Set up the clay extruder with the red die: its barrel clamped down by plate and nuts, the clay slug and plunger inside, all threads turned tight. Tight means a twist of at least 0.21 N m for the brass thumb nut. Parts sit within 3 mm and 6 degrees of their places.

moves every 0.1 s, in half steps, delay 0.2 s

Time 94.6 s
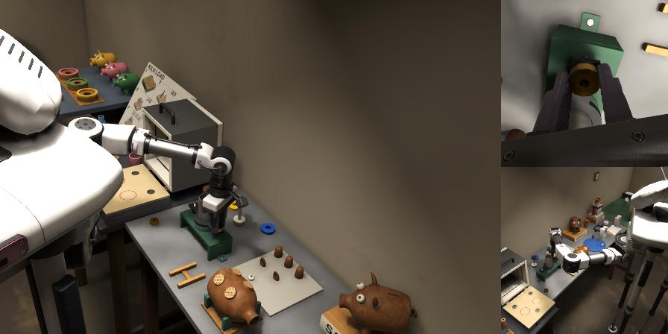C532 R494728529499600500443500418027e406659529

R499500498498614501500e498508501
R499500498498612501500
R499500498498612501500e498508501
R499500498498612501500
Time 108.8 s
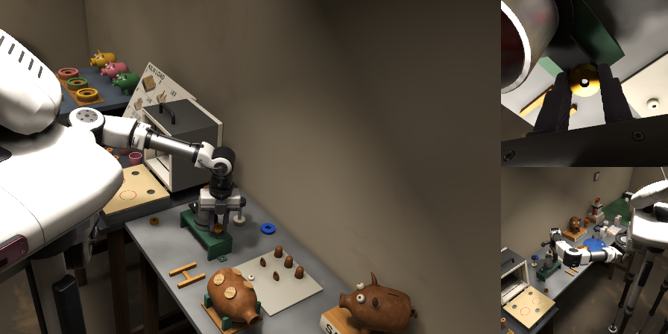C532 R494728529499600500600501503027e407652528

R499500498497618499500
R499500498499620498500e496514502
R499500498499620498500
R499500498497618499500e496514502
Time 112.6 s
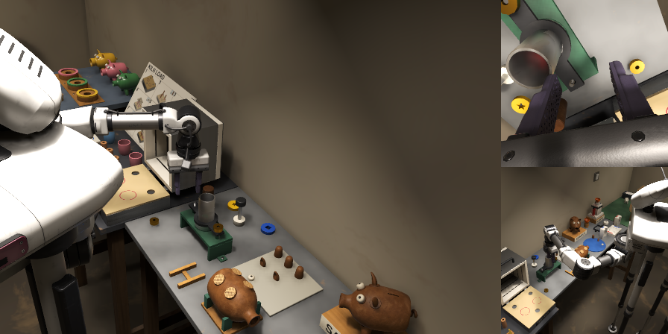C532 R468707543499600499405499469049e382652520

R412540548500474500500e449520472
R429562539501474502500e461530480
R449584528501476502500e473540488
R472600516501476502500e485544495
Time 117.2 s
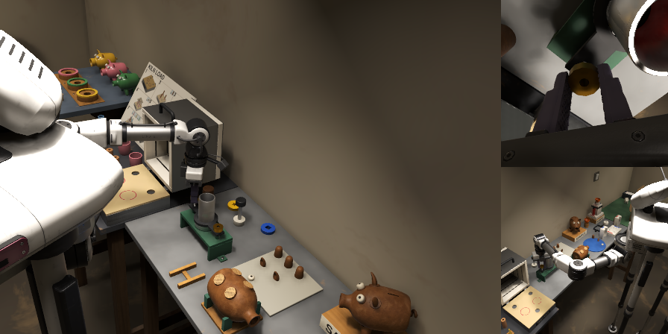C532 R474723557499600499510499400027e391660525

R500498500500386500500e499488498
R499500503500386500500e501482497
R500500500501386502500
R500500500500386500500e504486498
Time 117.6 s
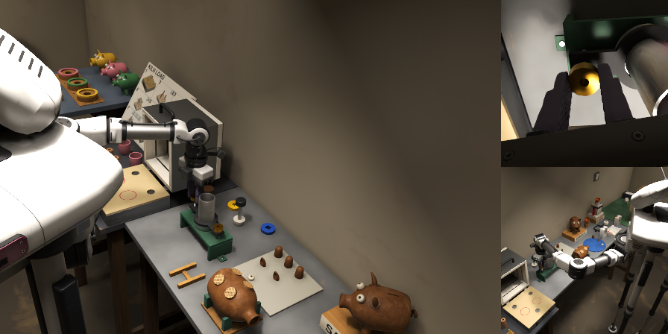C532 R474723557499600499578500437027e391658525

R500498500500386500500
R498498501500386500500e501482497
R500500500500386500500
R500500500500386500500e503478497
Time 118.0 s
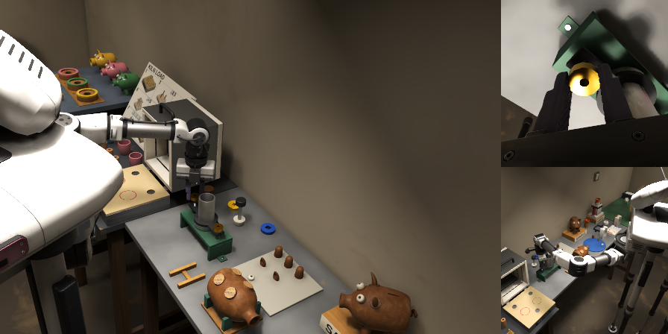C532 R474723557499600499599501511027e392655525

R500500500500386500500
R500498500501394502500
R500500500501430502500
hold
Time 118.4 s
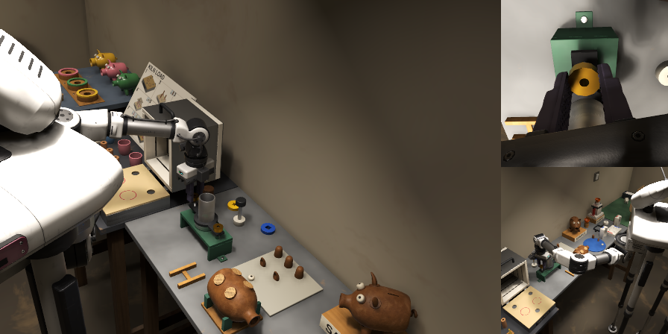C532 R474723557499600499561501579027e392651524

hold
hold
R500500500500500500500
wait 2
R502506499
R504512498
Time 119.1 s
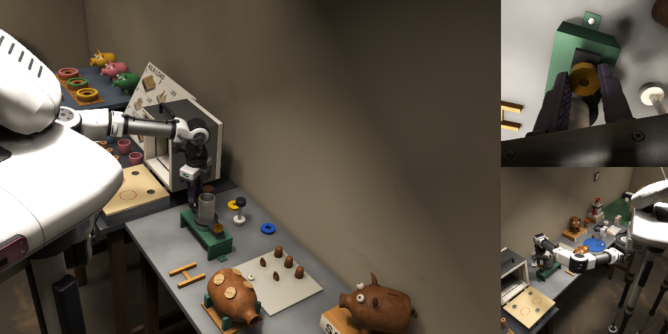C532 R474723557499600499543501590027e393651524

R504514498
R502514499e500500500
R500514500
R500512500
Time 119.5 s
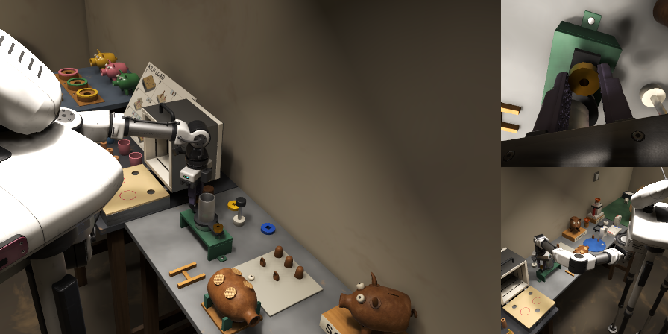C532 R475725557499600499543501590027e393652525

R500508500
hold
hold
R500502500499544498500
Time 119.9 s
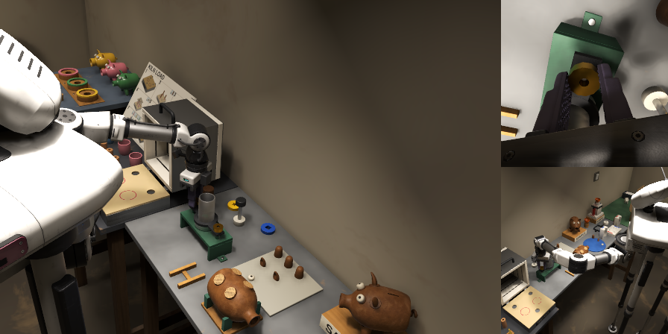C532 R475727557499600499543501590027e394652525

R500502500499590498500e494514500
R500502500499614498500
R500502500499616498500e496514502
R500502500499616498500
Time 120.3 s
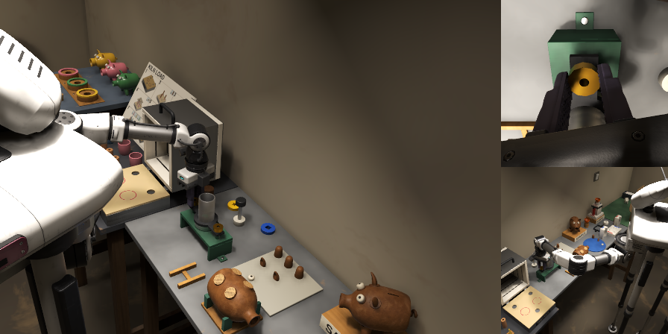C532 R475727557499600499574501567027e393653525

R501502502499618498500e496516502
R503502501499616498500
R503502501497616499500e501512502
R503502501497616499500
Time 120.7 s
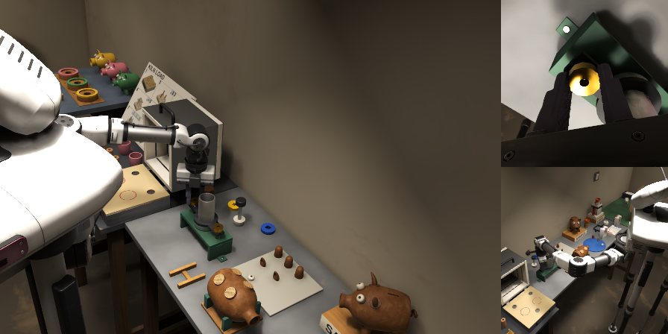C532 R474727557499600500600501492027e392656525

R503502501499618498500e501510502
R503502501499616498500
R503502501499616498500
R503504501499616498500e498512501
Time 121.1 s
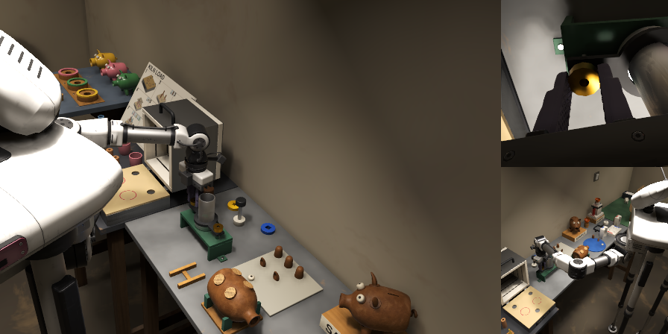C532 R474727557499600500562500422027e392659525

R502504499497616499500
R504502498497616499500e501512502
R504502498497618499500e501512502
R504502498497618499500
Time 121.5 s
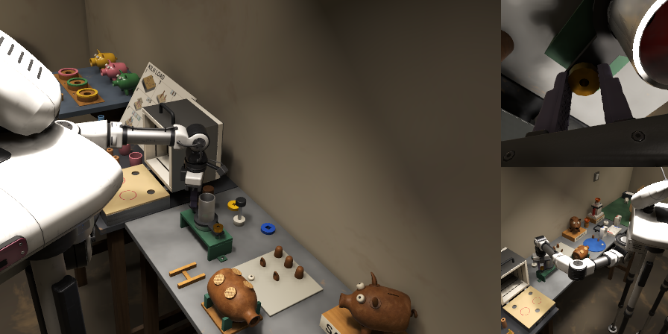C532 R474727557499600500487500401027e392661526

R504502498497616499500e503508501
R504502498497616499500
R502502499498616501500e503506501
R501504497498618501500
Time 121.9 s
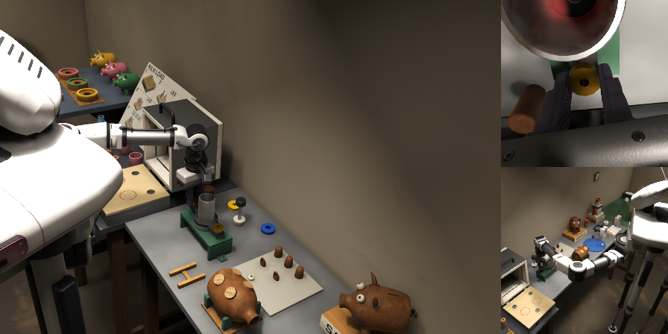C532 R474728557499600500419499442027e391663526

R501504497498618501500e503504501
R501504497498616501500
R501504497498616501500e503504501
R501504497498616501500
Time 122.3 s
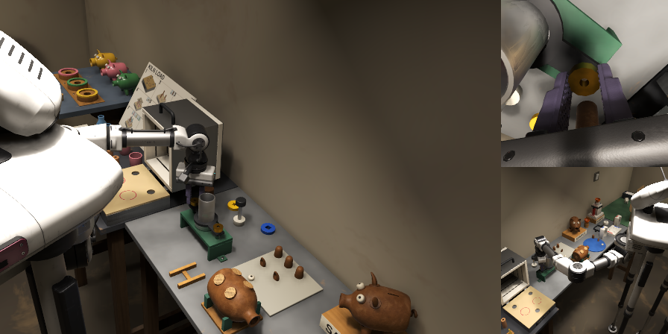C532 R474728558500600500402500519027e391665526

R501504497498610501500e503504501
R501504497498572501500
hold
hold
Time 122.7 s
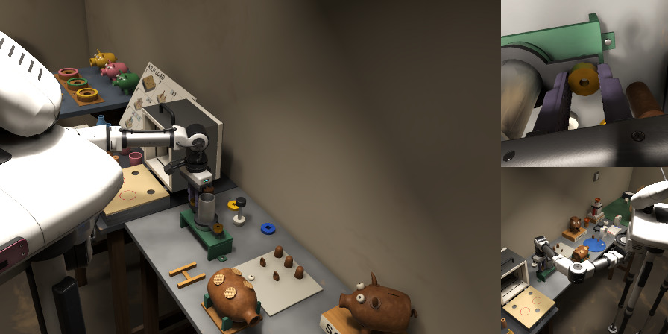C532 R475728557500600500443500582027e391666526

hold
R499504498499500503511
hold
hold
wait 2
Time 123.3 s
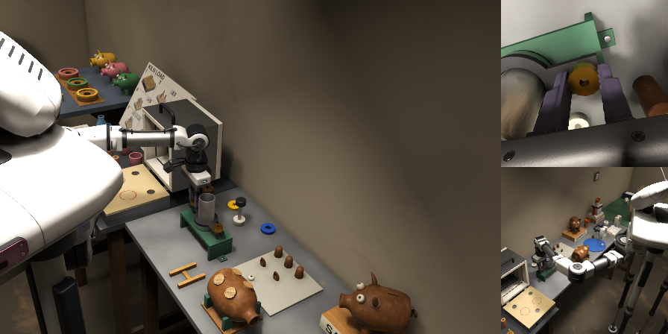C532 R475728557500600500448500585027e391666526

hold
R500498500500476500500
R500498500500434500500
R500500500500402500500e500496500
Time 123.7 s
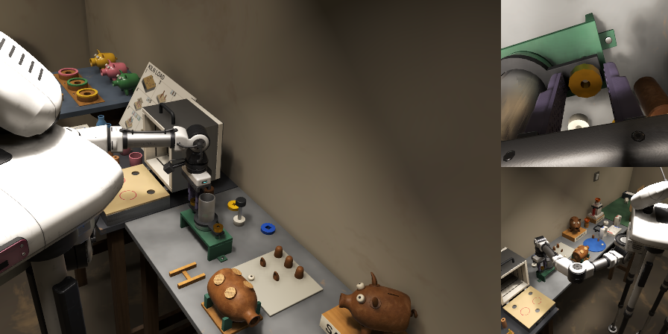C532 R475728557499600499448500585038e391666526

R500500500500390500500
R500500500500388500500e502486499
R500500500501388502500
R500500500501388502500
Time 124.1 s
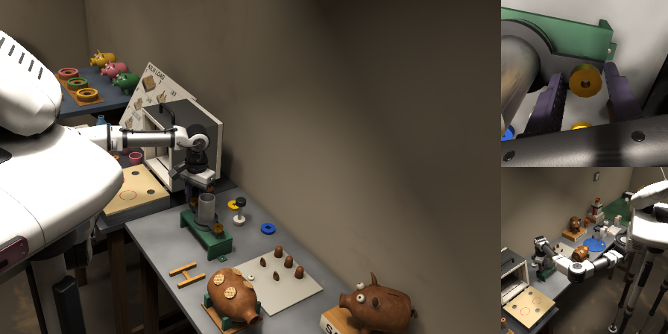C532 R475728557499600499410500543038e391665526

R500498500500388500500e500494500
R498500501500388500500
R500500500501388502500e502486499
R500502500501388502500
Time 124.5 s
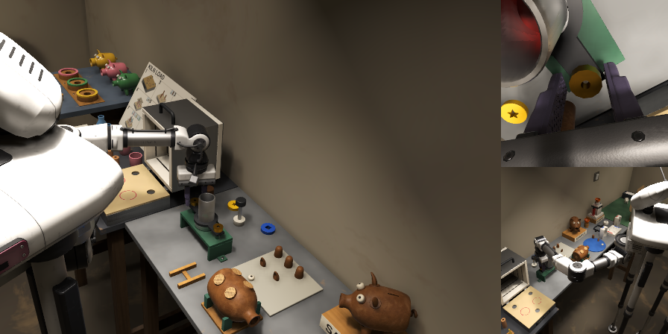C532 R475728557499600499406499466038e391664526

R500498500503388501500e502488499
R498498501502386499500e499486498
R500500500500386500500
R500500500500388500500e502488499
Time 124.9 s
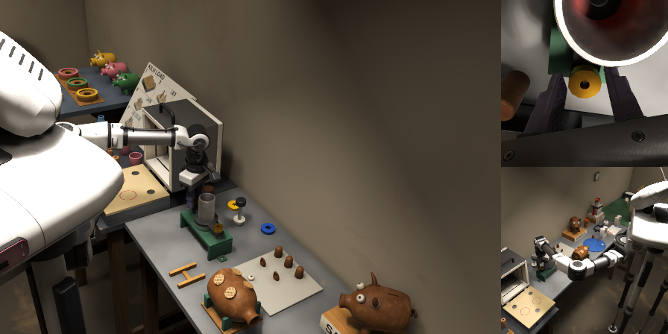C532 R475728557499600499457499410038e392662526

R502500499500388500500
R500498500500388500500e504482498
R500500500500388500500
R500500500500388500500
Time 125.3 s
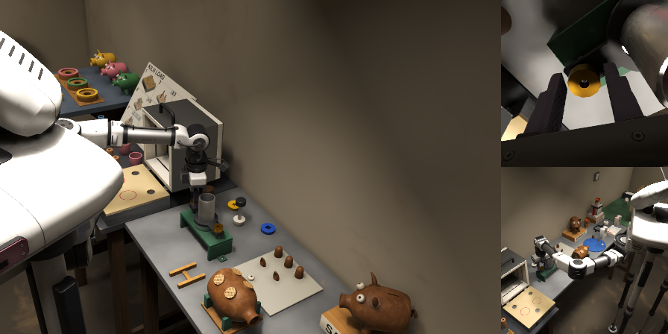C532 R475728557499600499534500406038e392659525

R500500500500388500500e504484498
R498500501500388500500
R500498500501388502500
R499500498500388500500e504484498
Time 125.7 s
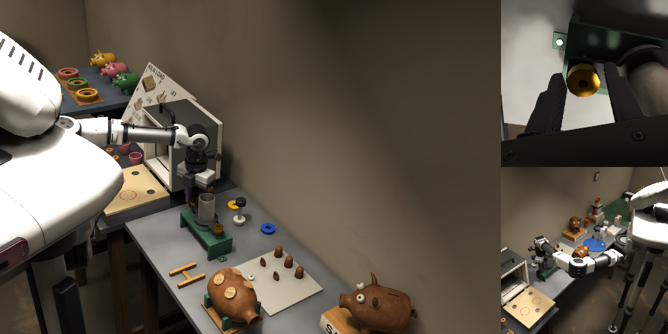C532 R475728557499600499591500458038e392657525

R500500500500388500500
R498500501500388500500e503480497
R500500500500388500500
R500500500500388500500e507478497
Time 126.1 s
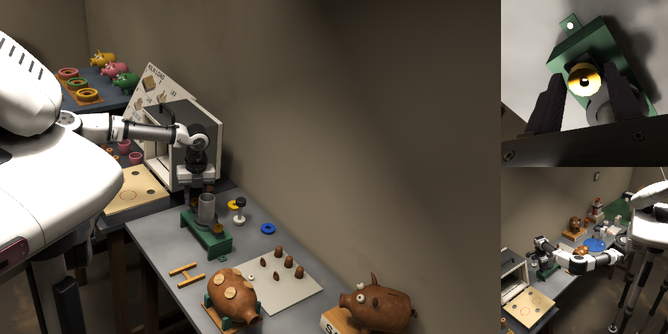C532 R474728557499600499594501534038e393653525

R500498500500388500500
R500500500500410500500
R500500500500452500500
hold
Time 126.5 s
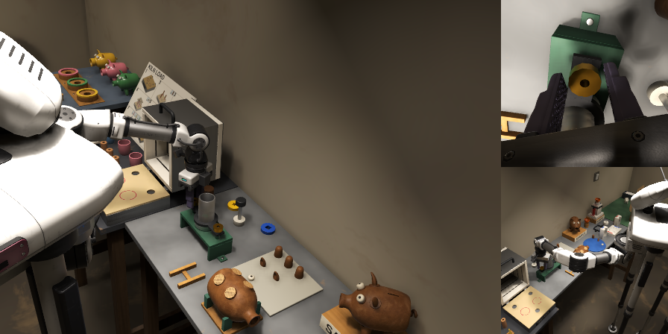C532 R474728557499600499542501591038e394649524

hold
R500500500500502500462
hold
hold
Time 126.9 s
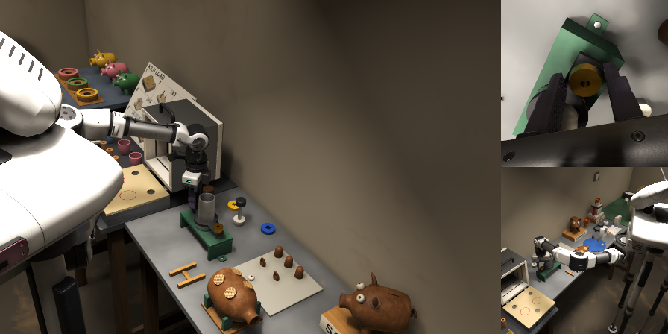C532 R474728557500600499522501597038e394649524

hold
hold
hold
R500500500500522500500
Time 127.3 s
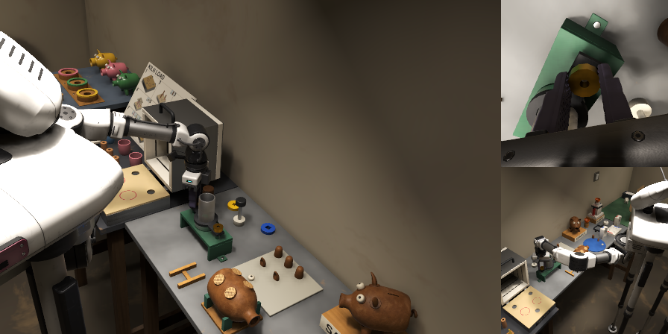C532 R474728557500600499523501597027e394649524

R500500500500564500500e498506501
R500500500500598500500
R500500500500612500500e494516502
R500500500500614500500
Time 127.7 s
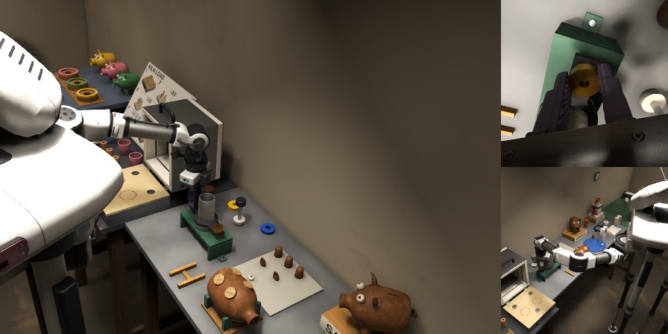C532 R474728557499600499549501587027e394650524

R499500498500614500500e494518502
R499500498500612500500
R499500498500612500500e496512502
R499500498499612498500
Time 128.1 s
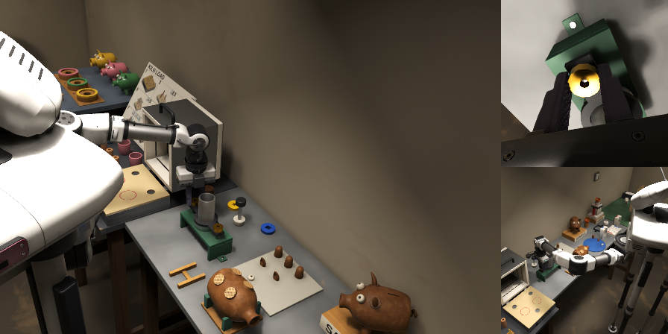C532 R474728557499600499596501526027e393654525

R499500498497614499500e498510501
R499500498498614501500
R499500498500614500500
R499500498497612499500e496514502
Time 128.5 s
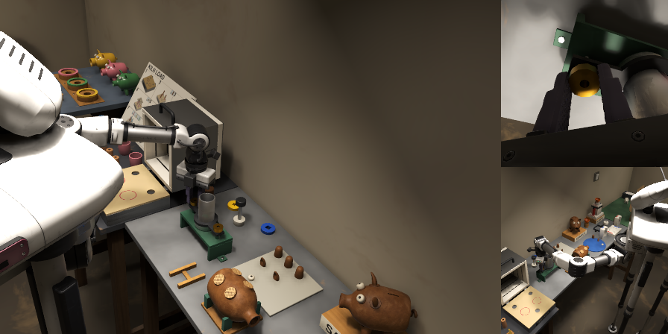C532 R474728557499600499587501450027e392656525

R499500498498612501500
R499500498498612501500e498508501
R499500498497614499500
R499500498498614501500e498512501
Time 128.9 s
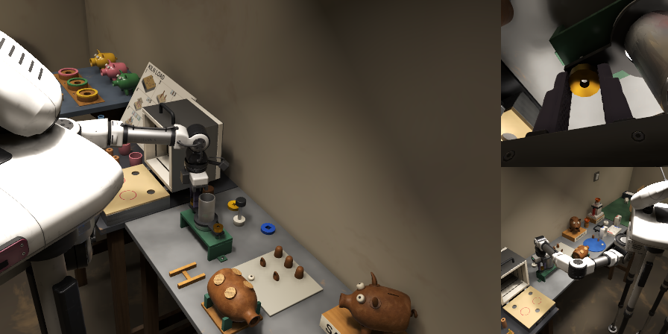C532 R474728557499600500526500403027e392659525

R499500498498612501500
R499500498498612501500e500504500
R499500498498614501500
R497500499498614501500e500504500
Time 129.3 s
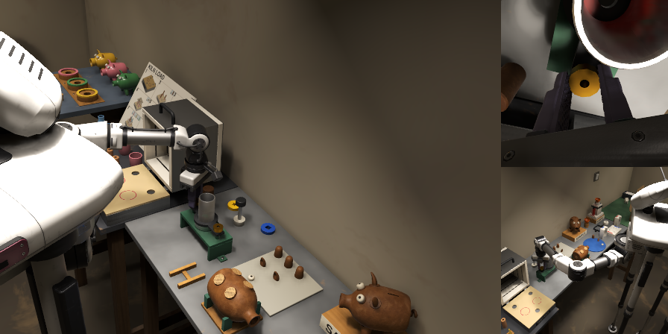C532 R474728557499600500450500414027e391662526

R497500499498612501500
R500500500498612501500e501510502
R500500500498614501500
R500500500498614501500e503502501
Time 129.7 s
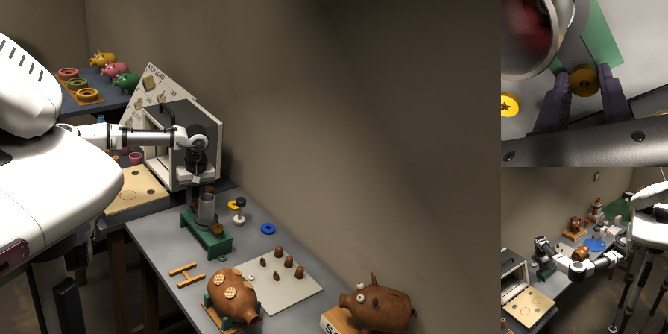C532 R474728557500600500403500475027e391663525

R500500500498612501500
R500500500498612501500e503506501
R500500500498614501500
R500500500498590501500e503502501
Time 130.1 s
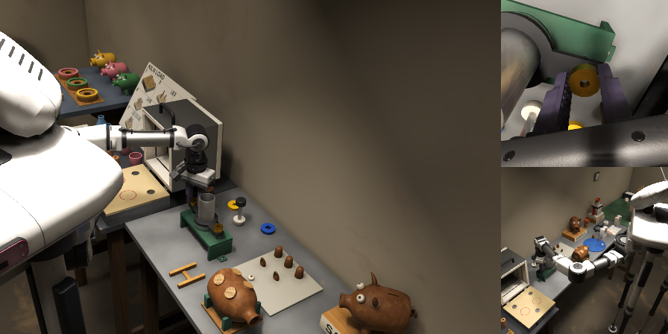C532 R474728557500600500414500551027e391665526

R500500500500548500500
hold
hold
hold
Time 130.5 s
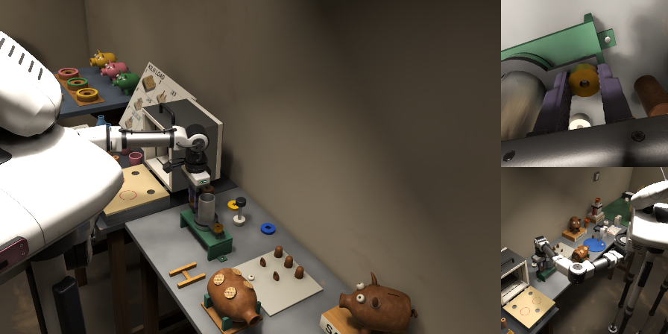C532 R474728557500600500450500587027e391666526

R500500500500500500511
hold
hold
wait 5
R500500500500476500500
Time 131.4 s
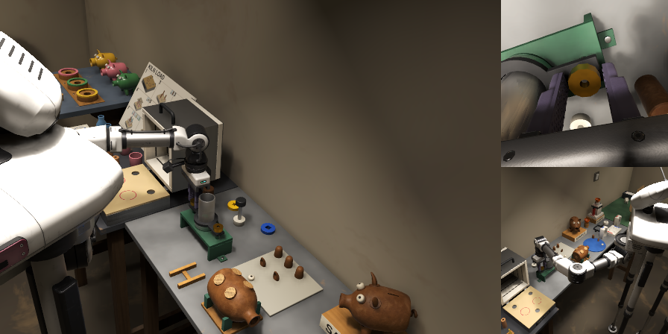C532 R474728557500600500450500587038e391666526

R500500500500434500500e500498500
R500500500500402500500
R500500500501390502500e502488499
R500500500501388502500
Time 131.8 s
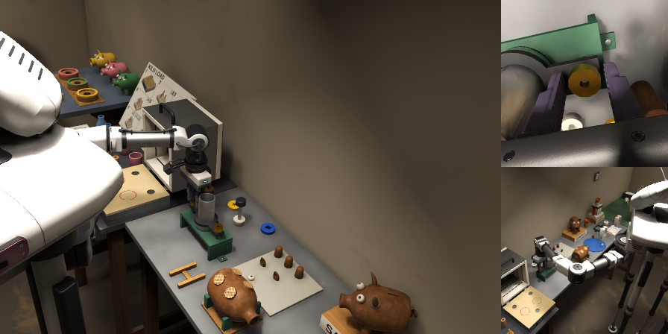C532 R474728557500600500434500575038e391666526

R500500500500388500500e502488499
R500500500500388500500
R498500501500388500500
R500500500500388500500e500494500
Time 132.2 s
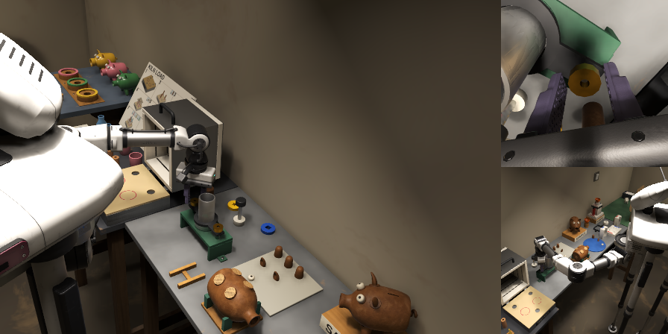C532 R474728557499600500400499508038e391664526

R500500500500388500500
R500500500501388502500e502486499
R500500500501388502500
R500498500500388500500e502486499
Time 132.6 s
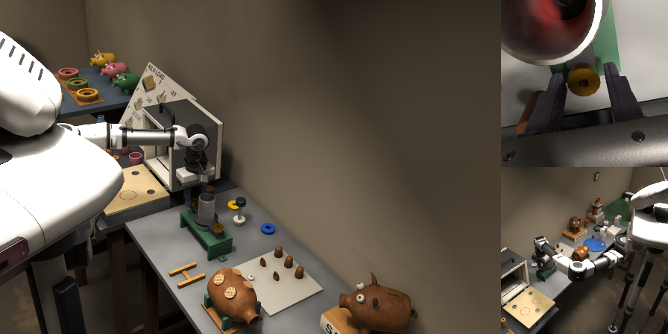C532 R474728557499600499424499435038e391663526

R500500500500388500500
R500500500500388500500e502488499
R502502499500388500500
R500500500501388502500e501482497
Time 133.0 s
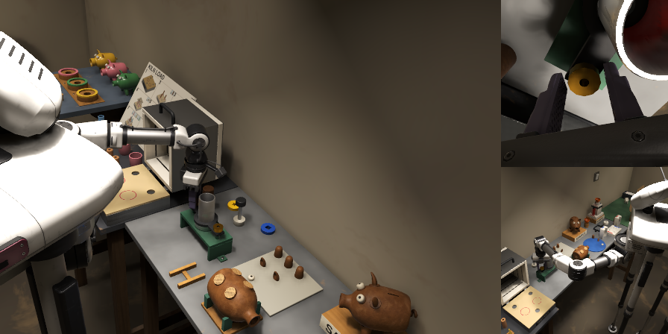C532 R474728557499600499492499400038e391661525

R500500500501388502500
R500498500500388500500e501482497
R500500500500388500500
R498500501500388500500
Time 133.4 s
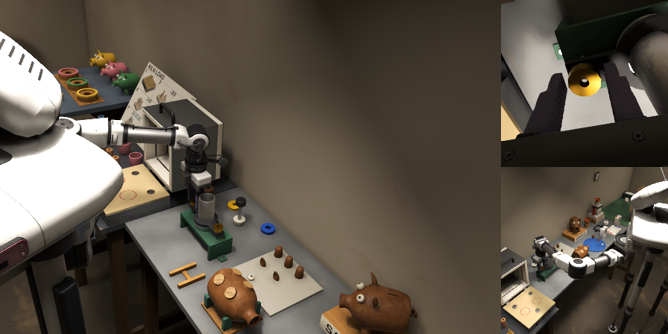C532 R474728557499600499565500424038e392658525

R500500500500388500500e504484498
R500500500500388500500
R500498500501388502500
R500500500501388502500e506482498
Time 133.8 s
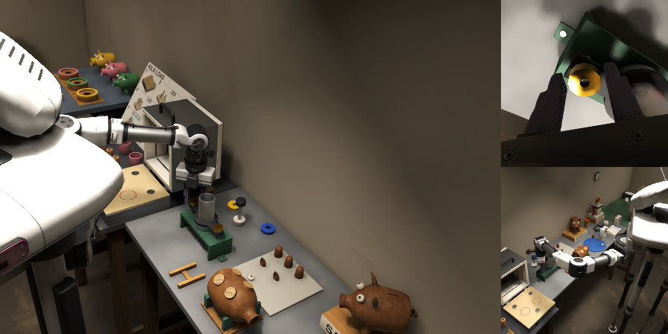C532 R474728557499600499600500492038e392656525

R500500500500388500500
R500500500502388499500e503480497
R500500500500388500500
R500498500500412500500e506482498
